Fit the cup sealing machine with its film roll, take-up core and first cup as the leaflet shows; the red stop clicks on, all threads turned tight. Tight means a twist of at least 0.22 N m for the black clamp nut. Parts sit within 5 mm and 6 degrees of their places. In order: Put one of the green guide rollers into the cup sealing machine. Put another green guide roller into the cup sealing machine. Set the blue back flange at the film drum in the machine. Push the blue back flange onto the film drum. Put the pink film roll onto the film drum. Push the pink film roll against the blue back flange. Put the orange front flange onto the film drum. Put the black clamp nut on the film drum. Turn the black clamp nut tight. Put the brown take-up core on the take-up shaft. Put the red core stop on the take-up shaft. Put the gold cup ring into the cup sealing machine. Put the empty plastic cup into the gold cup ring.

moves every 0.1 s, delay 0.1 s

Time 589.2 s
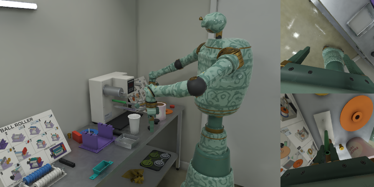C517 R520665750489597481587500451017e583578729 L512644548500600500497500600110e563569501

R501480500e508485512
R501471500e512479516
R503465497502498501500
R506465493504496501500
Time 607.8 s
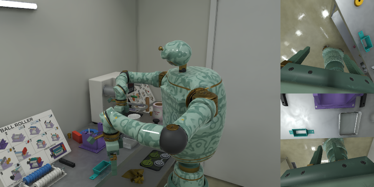C517 R468644554500600500531500595033e471584628 L467644451500600500477500597110e523588407

B519518508
B517517507
B515515507
B514513506
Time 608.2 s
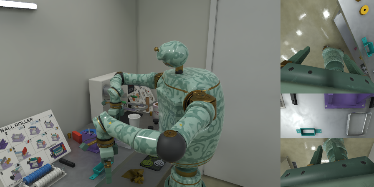C517 R462644542500600500529500596033e463584616 L463644439500600500474500597110e520588396

B512512505
B510510504
B508508503
B506506503
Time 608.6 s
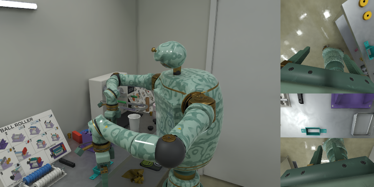C517 R458644534500600500528500596033e457584607 L461644431500600500473500596110e518588388

B504504502
hold
hold
hold
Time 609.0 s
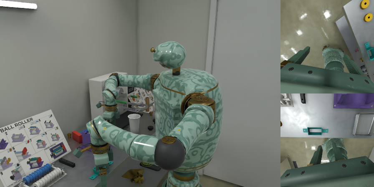C517 R457644533500600500527500596033e456584605 L460644430500600500473500596110e518588387

R497499505
R493500511500499500500
R486500521500498500500
R479499530500497500504
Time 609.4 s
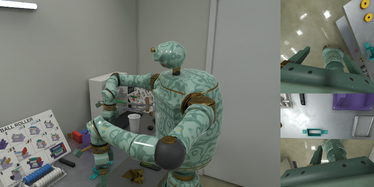C517 R455644536500600500526500596033e457585608 L460644430500600500473500596110e518588387

R473499538500496500500
R469499543500496501506
R468499545501496501500
R468499546501496501506
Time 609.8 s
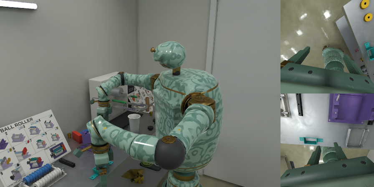C517 R443643552500600499521501598043e465586620 L460644430500600500473500596110e518588387

R468500546501496500500
R468499545500496500505
R468499545500495500500
R468500545501495501500
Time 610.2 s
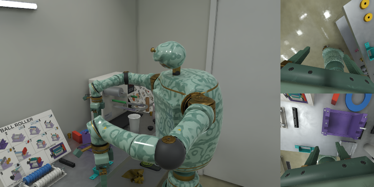C517 R429643571501600499515501599054e473586628 L460644430500600500473500596110e518588387

R468501545501496501500
R469503544501496501500
R469509542501496501500
R470515541501496501503
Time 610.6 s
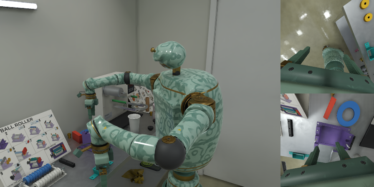C517 R415644590501600500508500600054e476587630 L460644430500600500473500596110e518588387

R472522539500496501500
R473527537500496501500
R476531532501496501500e488509488
R480531525501496501500
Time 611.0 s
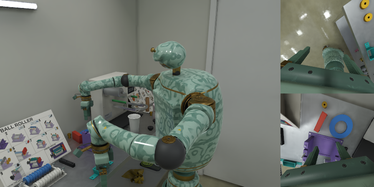C517 R404654607501600499503501600057e473590628 L460644430500600500473500596110e518588387

R486531516
R493532509
R497533503
R498532500
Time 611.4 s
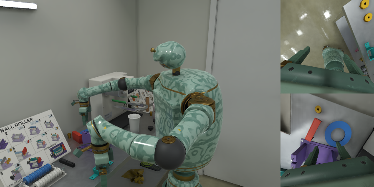C517 R399668614501600500500500600057e469595622 L460644430500600500473500596110e518588387

R499532498
R500531499
R501528499
R500524499
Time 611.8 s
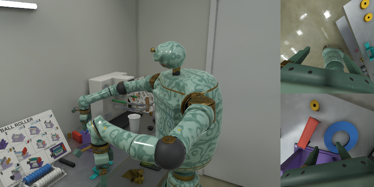C517 R399682613500600500500500600057e467602618 L460644430500600500473500596110e518588387

R500518500
R500510500
R501504500
hold
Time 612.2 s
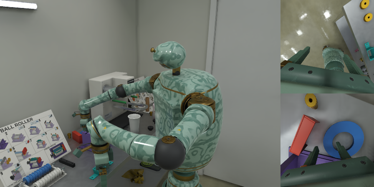C517 R399688613500600500500500600057e466606615 L460644430500600500473500596110e518588387

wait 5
R500499500
hold
hold
R501499500500500500497
R501500500
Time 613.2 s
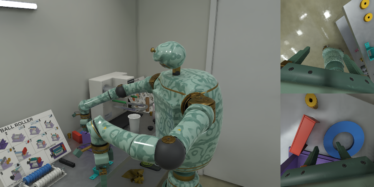C517 R399688613500600500500500600057e466606615 L460644430500600500473500596110e518588387

R501502500
R502503500
R502504501500499500496
R502504501
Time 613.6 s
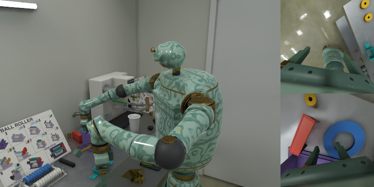C517 R399689613500600500500500600054e466606615 L460644430500600500473500596110e518588387

R503505501
R503505501
R502504501500500500494
R502504501
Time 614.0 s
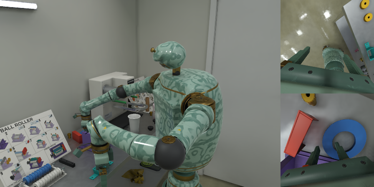C517 R400691614500600500499500600050e466607615 L460644430500600500473500596110e518588387

R502504501500500500497
R501505500
R500505500
R500504500
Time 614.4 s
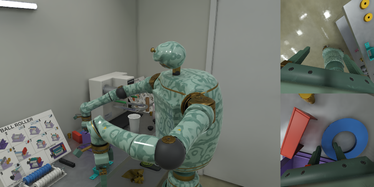C517 R400693614500600500499500600041e466608614 L460644430500600500473500596110e518588387

R501502500
R501501500
hold
hold
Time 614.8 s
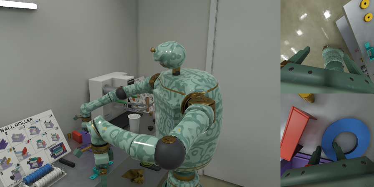C517 R400694614500600500499500600041e466609613 L460644430500600500473500596110e518588387

R501501500500500500460
hold
hold
hold
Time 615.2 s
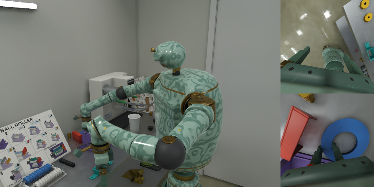C517 R400694614500600500499500600033e466609613 L460644430500600500473500596110e518588387

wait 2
R500497500
R500492500
R500480501
R501469500
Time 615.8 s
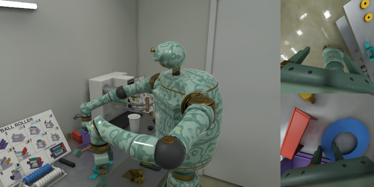C517 R400692614500600500499500600033e466608614 L460644430500600500473500596110e518588387

R501458500e506476518
R501451500e506474517
R501447499e507475515
R502446497
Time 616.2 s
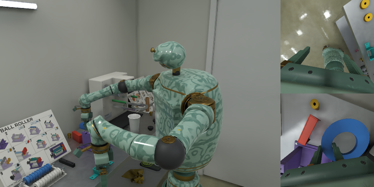C517 R400672614500600500499500600033e470597623 L460644430500600500473500596110e518588387

R505449490
R507452483
R510456474
R513460467
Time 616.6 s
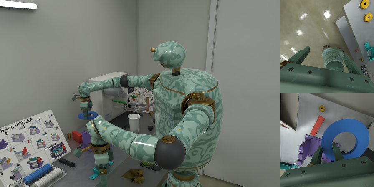C517 R402654609499600500499500600033e472591627 L460644430500600500473500596110e518588387

R515467462
R516474459
R518482455
R519489452e492493493
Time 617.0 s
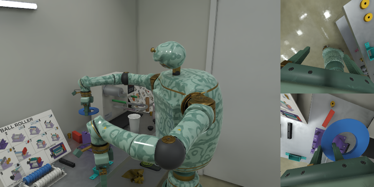C517 R409641593500600500499500600033e472587628 L460644430500600500473500596110e518588387

R520495450
R520498448
R520499448
R520499448
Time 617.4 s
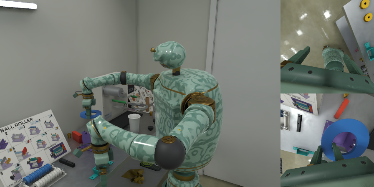C517 R417640572500600500499500600033e469585624 L460644430500600500473500596110e518588387

R520500449499500500500
R520500450
R518500455
R516499461
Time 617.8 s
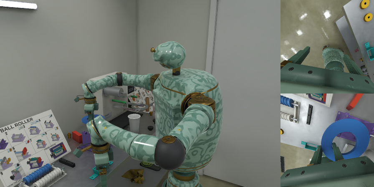C517 R425640551500600500499500600033e462585615 L460644430500600500473500596110e518588387

R512499472
R508499483
R504500492
hold
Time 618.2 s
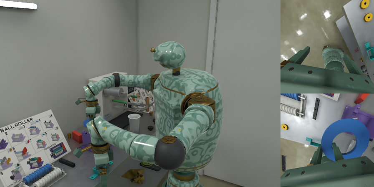C517 R429640540500600500499500600033e457585608 L460644430500600500473500596110e518588387

hold
R500499501
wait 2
B500500498
B500501493
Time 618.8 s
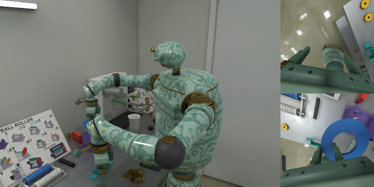C517 R429640540500600500499500600033e457585607 L460644430500600500473500596110e518588387

B501502486
B501502478
B501502470
B502503461
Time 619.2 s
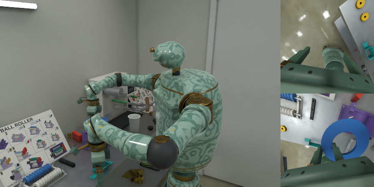C517 R431640546500600500504500600033e460585610 L456644434500600500477500597110e513588388

B502504454
B502505448
B503505443
B503505436
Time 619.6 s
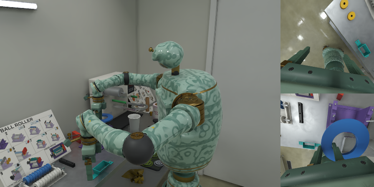C517 R436640561500600500518500598033e473585621 L445644447500600500491500600110e496588393

B503506431
B504507426
B504507422
B504507419
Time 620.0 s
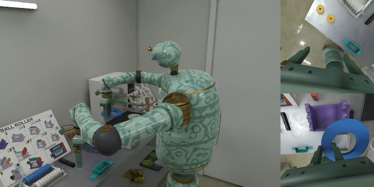C517 R447640583500600500538500593033e494585633 L432644469500600500512500599110e472588405

B504507417
B504507416
B504507415
B504507414
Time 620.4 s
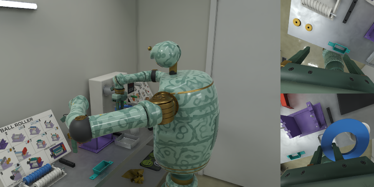C517 R465640605500600500559500581033e523585641 L424644498500600500536500593110e447588426

B504507415
B504507417
B504507419
B504507422
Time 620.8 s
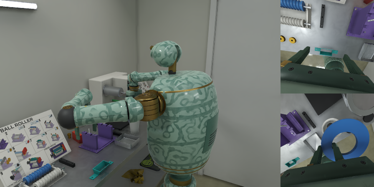C517 R489640622500600500577500563033e555585643 L422644528500600500558500582110e427588453

B504507425
B503506429
B503505435
B503505440
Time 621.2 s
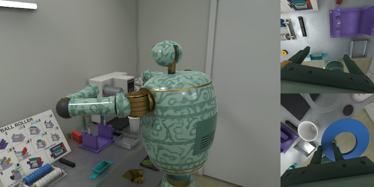C517 R512640631500600500589500545033e582585637 L427644555500600500574500567110e415588480

B503505446
B502504452
B502503460
B501503467
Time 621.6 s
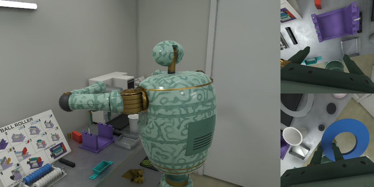C517 R530640634500600500595500531033e600585629 L434644572500600500584500555110e411588502

B501502475
B501502483
B500501491
hold
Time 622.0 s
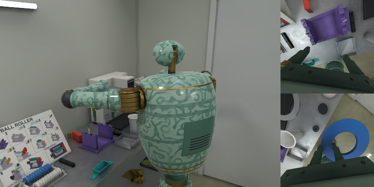C517 R538640635500600500597500525033e609585625 L438644579500600500587500549110e410588512

hold
hold
hold
R497498499501500502500
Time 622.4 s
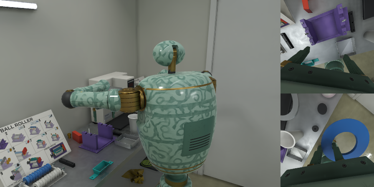C517 R538640635500600500597500524033e610585624 L438644579500600500587500549110e410588513

R494496499502501504500
R488494499503501508500 L501497501501501500500
R482492500505501511500 L502495504503503500500
R477490499507502514500 L504491508507506500500
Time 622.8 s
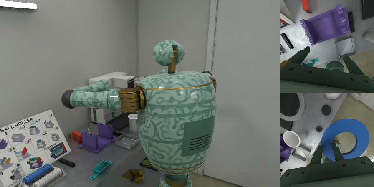C517 R534639635491600503597508523033e610586624 L438643580500600501588500548110e410588513

R474488499507502517500 L506487511509508500500
R473487499508502518500 L508482513511510500500
R473488499508502518500 L509480516513512500484
R473487499508502518500 L510480517514513500500
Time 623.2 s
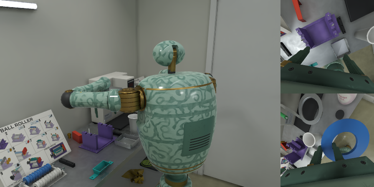C517 R523634635469594514593528522033e612589623 L441637585500599515593494536110e409588512

R473486499507502518500 L510480517514513500471
R473486498507502518500 L510480517514513500500
R473486498508502518500 L510479517514512499477
R473486498508502518500 L511479517514512499500
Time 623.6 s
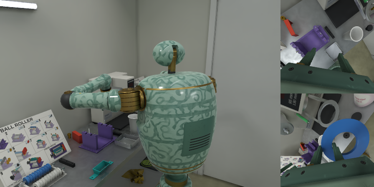C517 R511629634446581525584549524033e612593623 L445629593505594534598489516057e409589511

R474485498508502518500 L511480517514513500485
R474485499508503518500 L511480518514513500500
R474485499508503519500 L511479518514512500500
R474485498508502518500 L511479517514512499500
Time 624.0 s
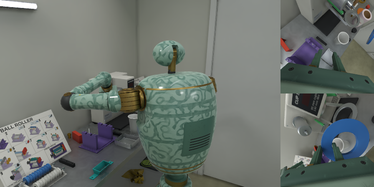C517 R500623634429561535570566527033e610600622 L449620600513585550599488495034e409591511

R475485498508502518500 L511479517514513499500
R475485497507502518500 L511479517514513500500
R476485498507502518500 L511479517514512500500
R476485498508503518500 L512479516514512500500
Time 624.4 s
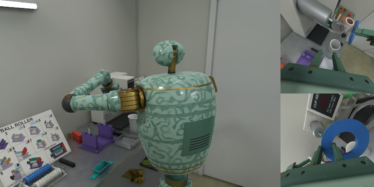C517 R489617633417537542552579533033e606609620 L454611608524574563596491474034e410593512

R476484498508503518500 L512479516514512500500
R476485499507502518500 L512483517512511499500
R476487501507502516500 L513488518511510499500
R477490503506502512500 L512496518508507500500
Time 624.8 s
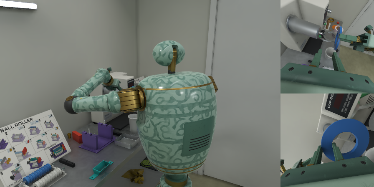C517 R479611633413511548533586540033e597621616 L459604615535562570590497457034e411596515

R479493504504501508500 L511502517505504500500
R485496505502501504500 L508505512
R490498504 L506505508
R495499502500500501500
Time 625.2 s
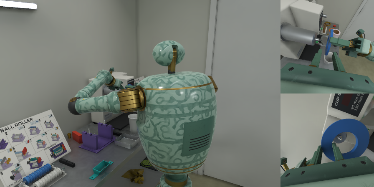C517 R471609635413500550525586544033e589627612 L463605622539558572588500452034e414600520

hold
L500500499
hold
hold
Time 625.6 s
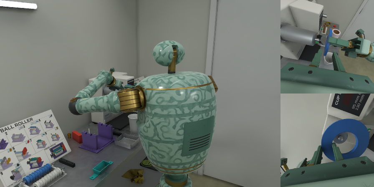C517 R470609636413499549524587544033e587627612 L463605622539557572588500452034e415600521

hold
R501499499 L501499499
L501498499
hold
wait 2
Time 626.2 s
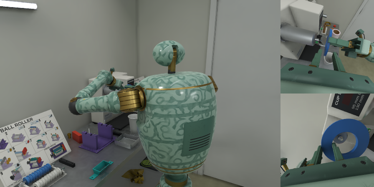C517 R470609635413500549524587544033e587627612 L463605622539557572588500452034e415600521

L502500502
L503501504
R501499500 L505503508
L506505511500500501500
L508506513
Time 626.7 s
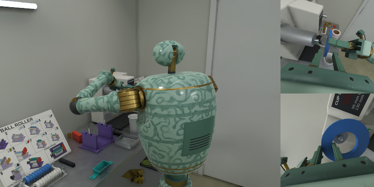C517 R470609635413500549524587544033e588627612 L464606624539557572588500452034e416601523

L508507513
L507507512500499500500
L505506509
L503504505
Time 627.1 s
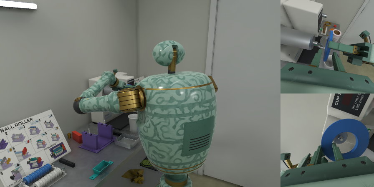C517 R470609636413500549524587544033e588627612 L467609630539558572588500452034e419602528

L502502502
hold
hold
L500499499500500500466
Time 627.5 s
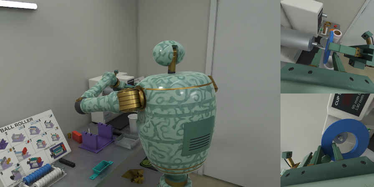C517 R470609636413500549524587544033e588627612 L468610631538558572588500453034e420603529

hold
hold
hold
hold
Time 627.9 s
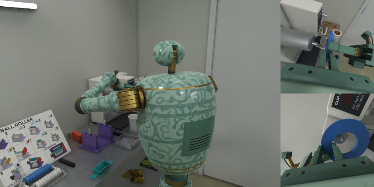C517 R470609636413500549524587544033e588627612 L468610631539558572588500452009e420603529

hold
R501500499500500500523
hold
hold
hold
